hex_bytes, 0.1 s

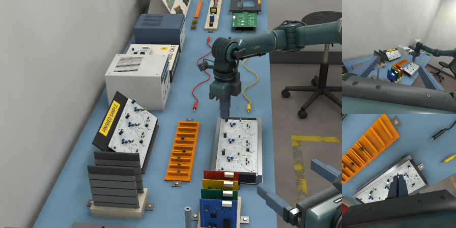R 119 797 1232, 0 100 -1, 53 1 85, 2. L 178 560 649, -49 7 87, 87 0 49, 110. Base. Camera 881, -3 54 84, 100 5 0

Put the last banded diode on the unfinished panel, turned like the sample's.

77D8477FE7FE819A62FF5800800800800800800000800800800
